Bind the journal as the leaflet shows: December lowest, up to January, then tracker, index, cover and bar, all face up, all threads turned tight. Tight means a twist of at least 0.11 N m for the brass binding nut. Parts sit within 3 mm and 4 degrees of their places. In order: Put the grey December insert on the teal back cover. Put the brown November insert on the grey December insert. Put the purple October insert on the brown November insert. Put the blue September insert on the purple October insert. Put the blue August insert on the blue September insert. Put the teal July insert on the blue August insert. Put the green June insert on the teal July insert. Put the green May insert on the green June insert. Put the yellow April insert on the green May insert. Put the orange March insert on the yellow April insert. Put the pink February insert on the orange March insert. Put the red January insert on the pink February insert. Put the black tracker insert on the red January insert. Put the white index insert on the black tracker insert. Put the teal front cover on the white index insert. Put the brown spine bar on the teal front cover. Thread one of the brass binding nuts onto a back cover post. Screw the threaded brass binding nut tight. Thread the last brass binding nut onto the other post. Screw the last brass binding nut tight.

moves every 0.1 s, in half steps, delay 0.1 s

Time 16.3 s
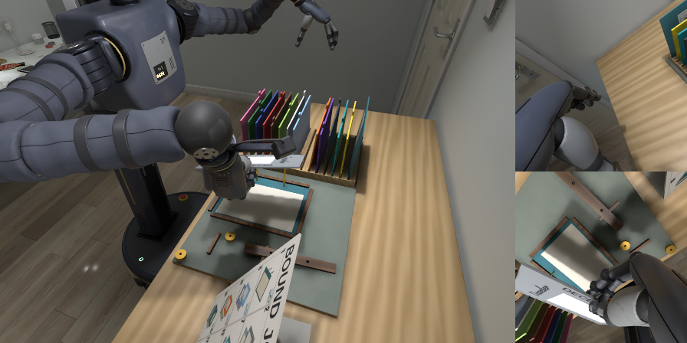C541 R490595362521538590492593463000t516540625i528552625m508554625r490540560l481535560e402557328 L545582510500600500404500529096t515512623i521394624m504394625r488393622l472396602e489578575

R497554500527520492500
R497556500527512492500
R499546498521506494500
R499534498514502495500
R500518500
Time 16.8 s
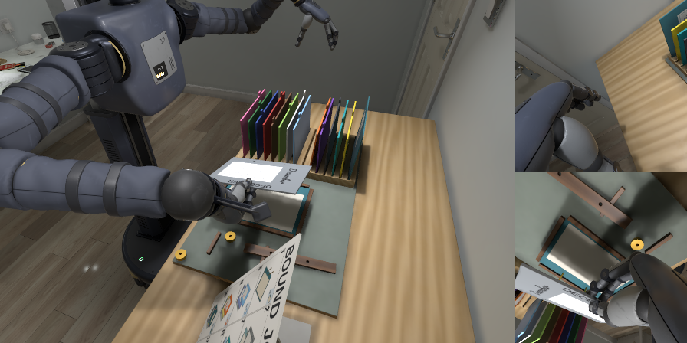C541 R490607362534516593494599485000t516540625i528552625m508554625r490540560l481535560e395562328 L545582510500600500404500529096t515512623i521394624m504394625r488393622l472396602e489578575

R500504500502500499500
hold
hold
R502502509506498505500
R505508516511496512500
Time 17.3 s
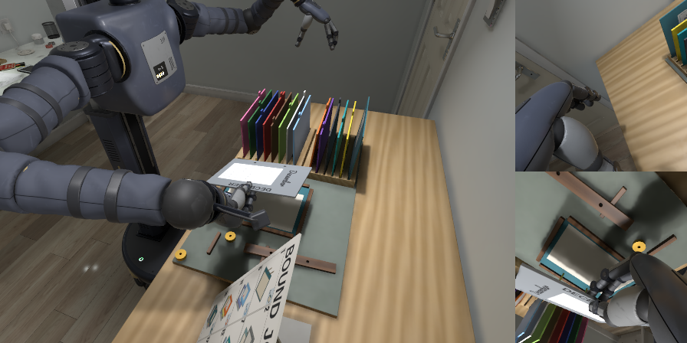C541 R490609362534514593495599487000t516540625i528552625m508554625r490540560l481535560e395563328 L545582510500600500404500529096t515512623i521394624m504394625r488393622l472396602e489578575

R507514522515496514500
R508516527517496512500
R509518526515498506500
R507518520510500500500
R503518510
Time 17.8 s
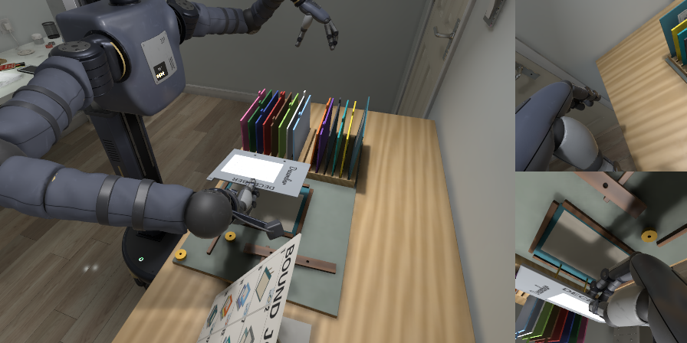C541 R492613368530504595486599500000t516540625i528552625m508554625r490540560l481535560e402565328 L545582510500600500404500529096t515512623i521394624m504394625r488393622l472396602e489578575

R499518506
R500518503
R501518502
R501514502
R500510500
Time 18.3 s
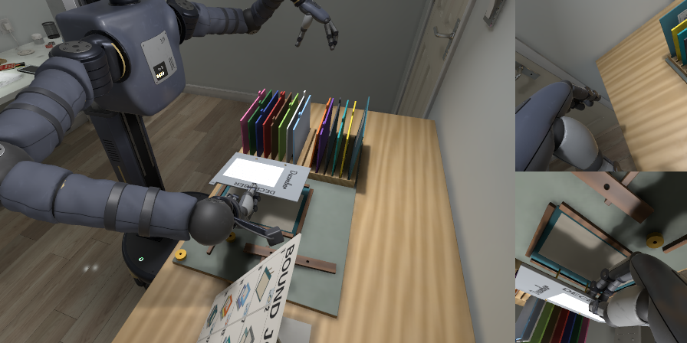C541 R492618370530503595487599501000t516540625i528552625m508554625r490540560l481535560e403567328 L545582510500600500404500529096t515512623i521394624m504394625r488393622l472396602e489578575

hold
R498502501
hold
hold
R501498502494500499500t502529487i494488495m498488494l500499501
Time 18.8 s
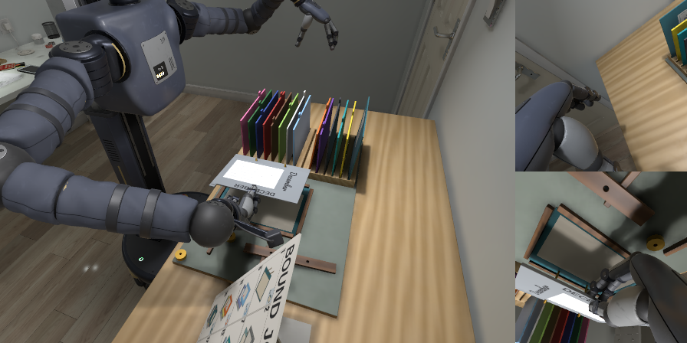C541 R492619370530503595487599501000t516540625i528552625m508554625r490540560l481535560e403567328 L545582510500600500404500529096t515512623i521394624m504394625r488393622l472396602e489578575

R501500504489500498500t501510497i498496499m499496498l500500501
R502506506482500499500t500499500i500501500m500501500l500501500
R502516506476502498500t500498500i500502500m500502500l500501499
R502522506473502498500t500497500i500504500m500503500
R501528504473500501500t500497500i501504500m500504500
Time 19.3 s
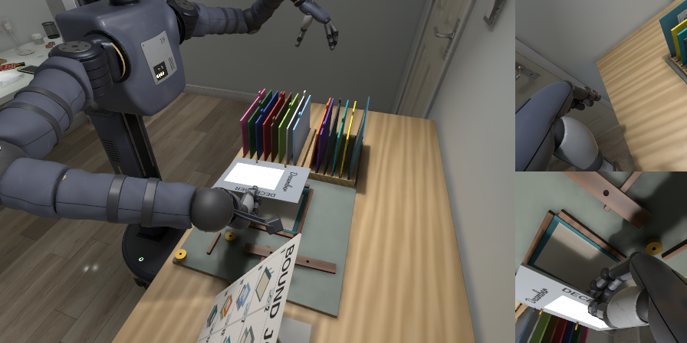C541 R492622370531517593488598486003t516537625i529553625m508556625r490541559l480535560e403566328 L545582510500600500404500529096t515512623i521394624m504394625r488393622l472396602e489578575

R500530503473500501500
R498530501473502501500t500498499i500502499l501500500e507490500
R498526497471502505500m500500499
R498520494469500509500m500498500
R496516491473500508500
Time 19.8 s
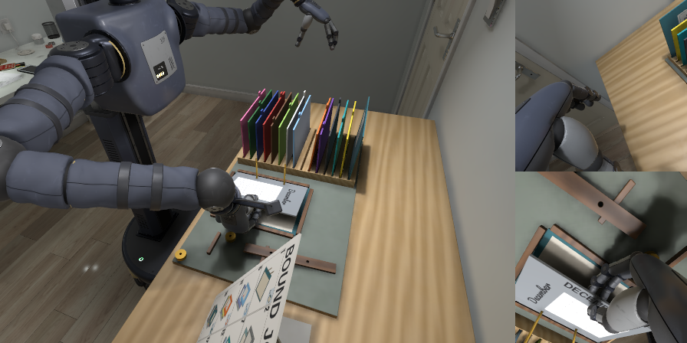C541 R492630370531542585485591461009t516535624i529558624m508560625r490541559l480535560e404564328 L545582510500600500404500529096t515512623i521394624m504394625r488393622l472396602e489578575

R495510486481500505500i500499500
R493504480490500503500
R490496477
R493478480
R495462486i498500501m499500500r500500502l500501500
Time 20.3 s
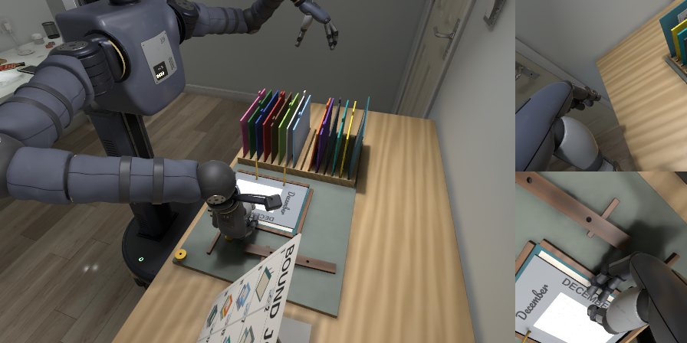C541 R490631365529553580482585450008t516534624i529557624m508558625r490541559l480535560e404563328 L545582510500600500404500529096t515512623i521394624m504394625r488393622l472396602e489578575

R497460492t499501500i497500501r500500503l500502500
R499466496i496500501m499500500r500500504l500503499
R500482497i497500500m499500500r500501503
R500494500i498500500r500500502l500501500
Rr500500502l500501501
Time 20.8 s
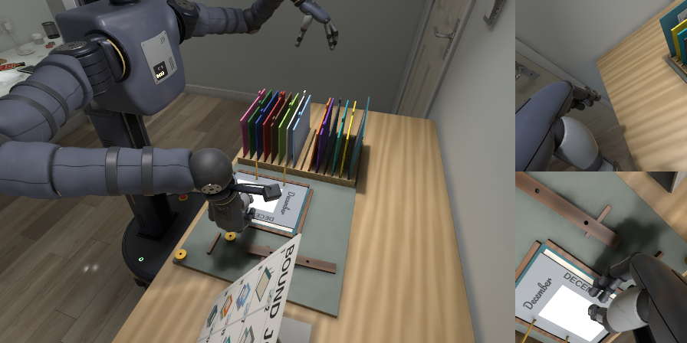C541 R490624364529553580482585450008t516535624i525558625m507558625r490541563l479538559e401561328 L545582510500600500404500529096t515512623i521394624m504394625r488393622l472396602e489578575

Ri499500500r500500502
R500498500r500500502l500501500
R501494504497496500500
R504486512493490500500r500499501
R510472523487484502500
R513460533484478502500
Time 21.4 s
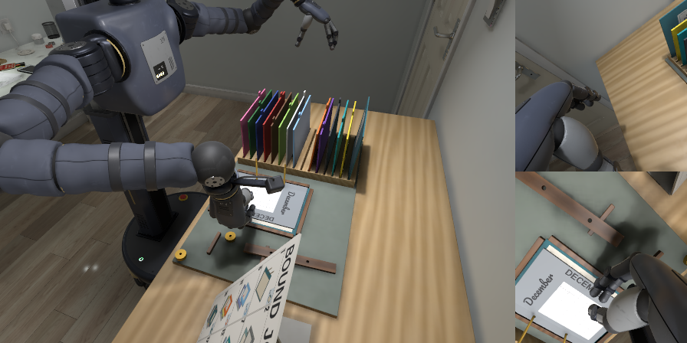C541 R490622365525556579484583446008t516535624i524558625m507558625r490540566l479539560e403561328 L545582510500600500404500529096t515512623i521394624m504394625r488393622l472396602e489578575

R513454540480472500500e545476506
R514454542478470501500e549468508
R514452542478470501500
R514452542478470501500
R513452540478470501500
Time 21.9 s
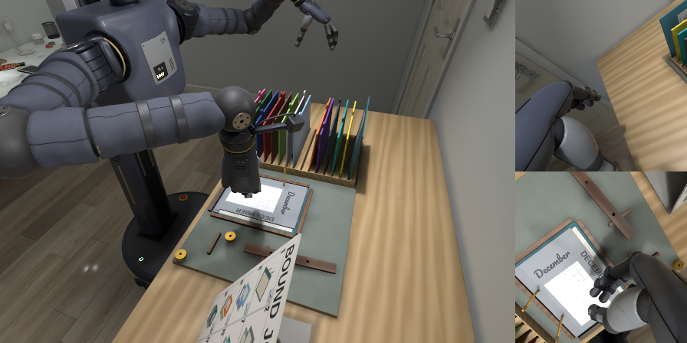C541 R493610376505570571500571429008t516535624i524558625m507558625r490540566l479539560e414554330 L545582510500600500404500529096t515512623i521394624m504394625r488393622l472396602e490579575

R513454540478472501500
R513456543480472500500
R514458545479470499500
R515464546481470495500
R515470549482470493500
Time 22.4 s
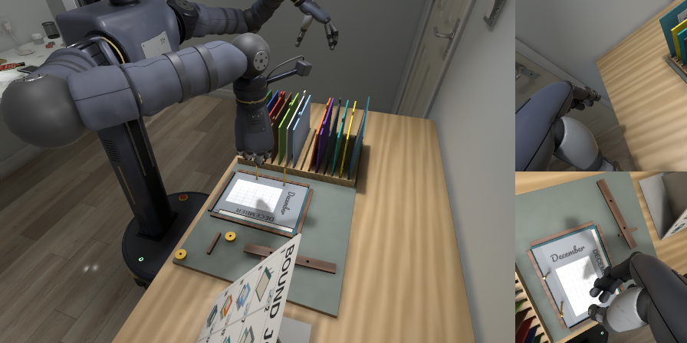C541 R496598386488583554521555419008t516535624i524558625m507558625r490540566l479539560e428546335 L545582510500600500404500529096t515512623i521394624m504394625r488393622l472396602e490579575

R515474549483470491500
R515476549483470491500e539470528
R515476549483472491500e537470529
R513476550482470489500e537470532
R513478550483470488500e533470533
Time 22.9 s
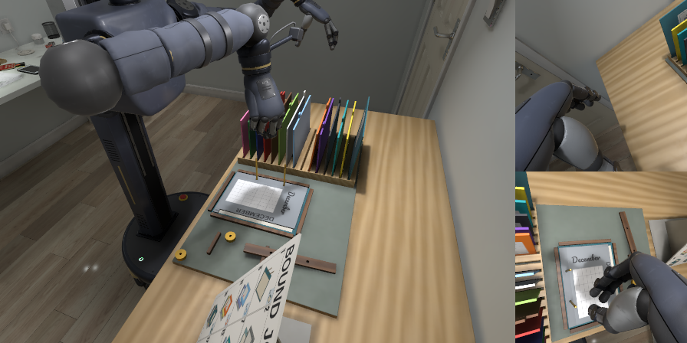C541 R500592399483592535547539421008t516535624i524558625m507558625r490540566l479539560e440538343 L545582510500600500404500529096t515512623i521394624m504394625r488393622l472396602e489578575

R513478550484470489500e532470536
R513480550483470491500e533476537
R514482552484470489500
R516494561486470488500
R518504567488470487500
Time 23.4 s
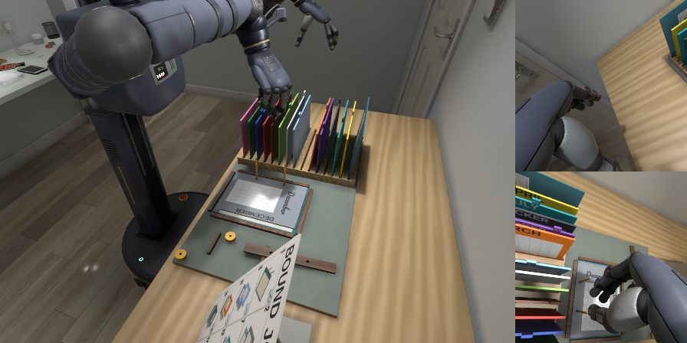C541 R504587412485598515571521433008t516535624i524558625m507558625r490540566l479539560e449531352 L545582510500600500404500529096t515512623i521394624m504394625r488393622l472396602e490579575

R518514574492468486500
R521520577492468486500
R521522577492468486500e542498551
R521522574495470486500e537498552
R518524567496476488500
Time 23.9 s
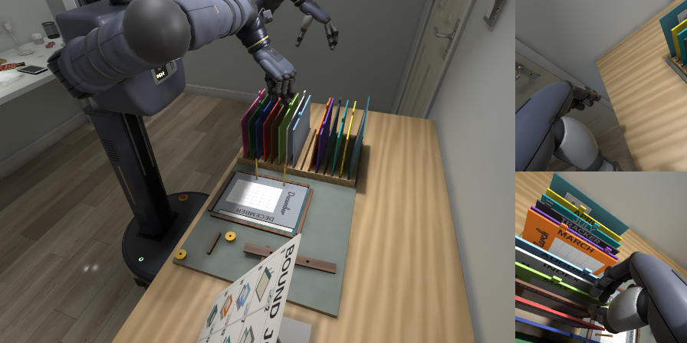C541 R510591432495600503590506456008t516535624i524558625m507558625r490540566l479539560e460530365 L545582510500600500404500529096t515512623i521394624m504394625r488393622l472396602e490579575

R516526554496482491500
R510520533
R505514516
R502506506
hold
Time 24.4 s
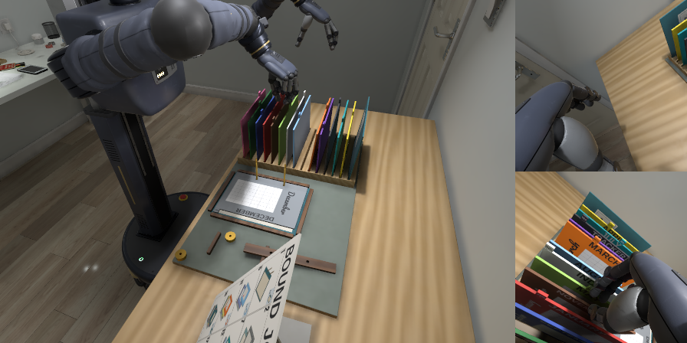C541 R514597442500600500594500466008t516535624i524558625m507558625r490540566l479539560e467532374 L545582510500600500404500529096t515512623i521394624m504394625r488393622l472396602e489578575

hold
R499500498500498500500
hold
hold
R500502500
R500504500
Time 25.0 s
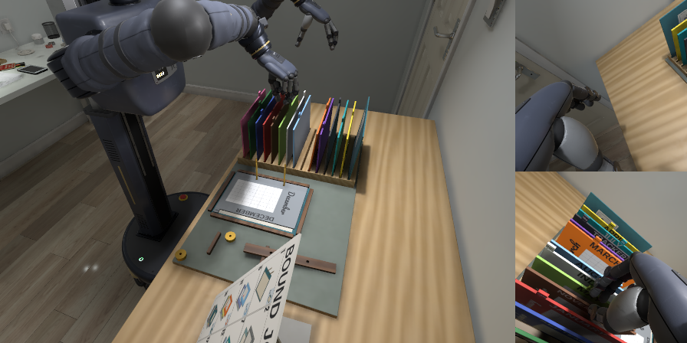C541 R514597442500600500594500467008t516535624i524558625m507558625r490540566l479539560e467532374 L545582510500600500404500529096t515512623i521394624m504394625r488393622l472396602e489578575

R500508500499502498500
R502512499
R505512496500500500500
R511506494
R515502494
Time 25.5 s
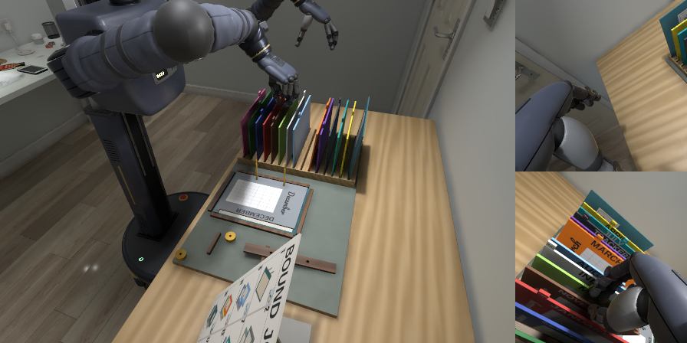C541 R514599442500600500594500466008t516535624i524558625m507558625r490540566l479539560e468534374 L545582510500600500404500529096t515512623i521394624m504394625r488393622l472396602e489578575

R514502495
R497504502
R480506507
R480510507
R492514503
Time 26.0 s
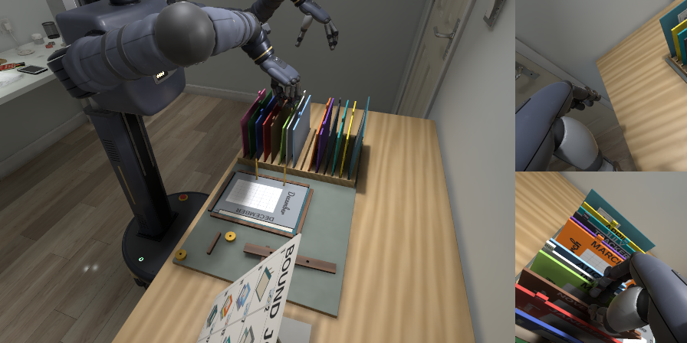C541 R515600442500600500594500466008t516535624i524558625m507558625r490540566l479539560e468534374 L545582510500600500404500529096t515512623i521394624m504394625r488393622l472396602e489578575

R500516500
R502514499e501502502
R500512500e501500502
R498510501e502502503
hold
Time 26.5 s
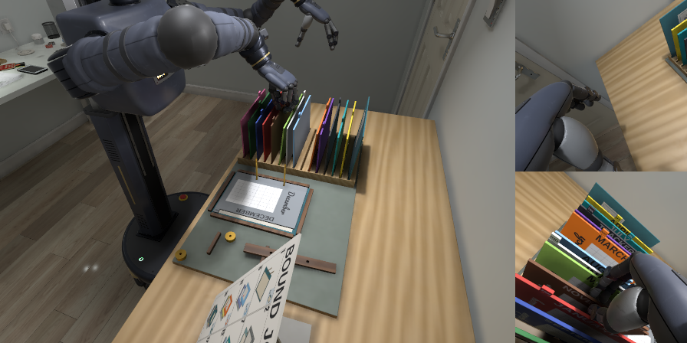C541 R514604442500600500594500466008t516535624i524558625m507558625r490540566l479539560e469536375 L545582510500600500404500529096t515512623i521394624m504394625r488393622l472396602e489579575

R499502498
hold
hold
R500500500
Rt499502500i500497500m500498500
Rt499505500i500495500m500495500
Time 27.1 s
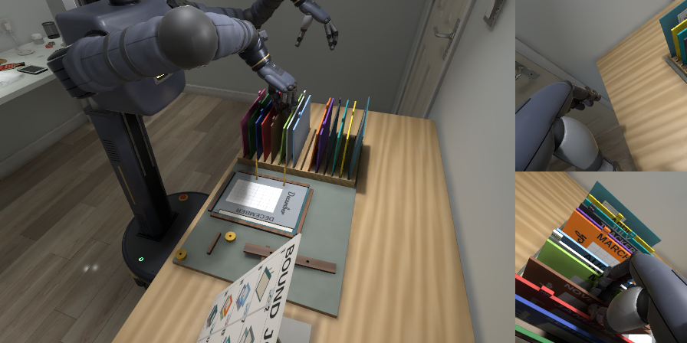C541 R514605442500600500594500466007t516535624i524558625m506558625r490540566l479539560e469536375 L545582510500600500404500529096t515512623i521394624m504394625r488393622l472396602e489578575

Ri500495500
Rt500505500i500495500m500495500
Rt501510497i499495498m499496498r500500499l500500499
Rt503524489i497489494m499490494r500500497l500500497
Rt505535480i495484491m498485490l501500497
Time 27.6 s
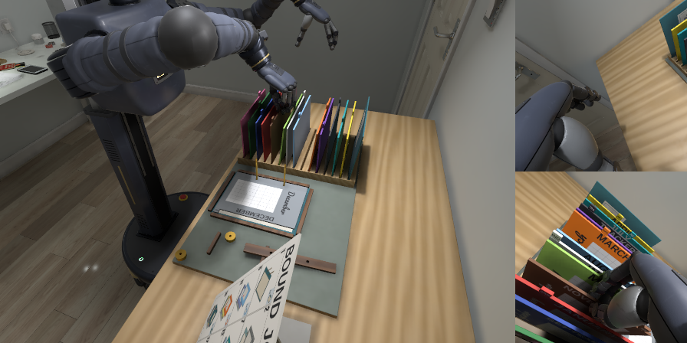C541 R514605442500600500594500466000t515538625i524553626m506553626r490540566l478539559e469536375 L545582510500600500404500529096t515512623i521394624m504394625r488393622l472396602e489578575

Rt505534481i495483491r500500497
Ri498482492m497484491r500500497l501501497
Ri499482492
Rt503534482i495483492m496484491r500500497
Rl502498502
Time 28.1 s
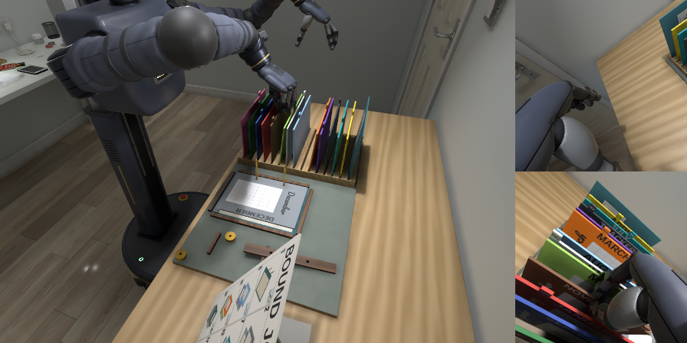C541 R514605442500600500594500466000t516540624i521553625m509553625r490540561l479540555e469536375 L545582510500600500404500529096t515512623i521394624m504394625r488393622l472396602e489578575

R500500500
Ri494483492
Ri494483491l502498503
Ri493482491
Rl502498503
Ri497482492
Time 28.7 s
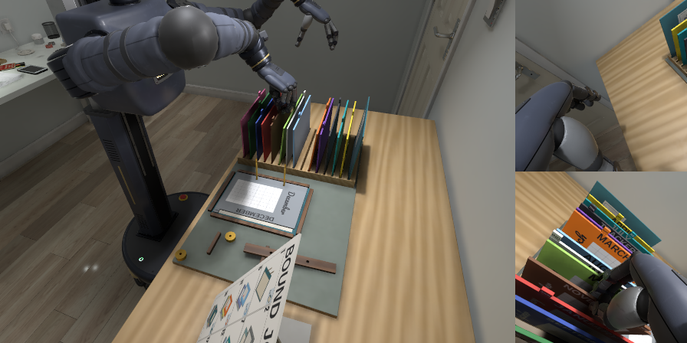C541 R514605442500600500594500466000t515540624i522553625m506553625r490540560l481536558e469536375 L545582510500600500404500529096t515512623i521394624m504394625r488393622l472396602e489578575

hold
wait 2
R500492500
R500480500
R500462500
R498444501
